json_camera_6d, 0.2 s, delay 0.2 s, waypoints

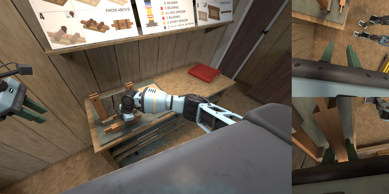R -142 168 665, -29 78 55, 49 62 -62, 28. L -349 59 358, 20 60 77, 51 61 -61, 34. Base. Head -20 45. Camera 659, 0 -71 -71
{"right": {"position": [-0.142, 0.168, 0.665], "rotation": [0.822, -0.087, 0.562, 0.488, 0.616, -0.618], "gripper": 0.028}, "left": {"position": [-0.349, 0.059, 0.358], "rotation": [0.836, -0.518, 0.181, 0.510, 0.610, -0.607], "gripper": 0.034}, "base": [0.000, 0.000, 0.000], "head": [-0.349, 0.784]}

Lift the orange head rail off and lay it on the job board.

{"right": {"position": [-0.142, 0.182, 0.679], "rotation": [0.823, -0.087, 0.562, 0.487, 0.619, -0.617], "gripper": 0.000}, "left": {"position": [-0.350, 0.060, 0.357], "rotation": [0.838, -0.519, 0.168, 0.502, 0.613, -0.610], "gripper": 0.034}, "base": [0.000, 0.000, 0.000], "head": [-0.347, 0.784]}
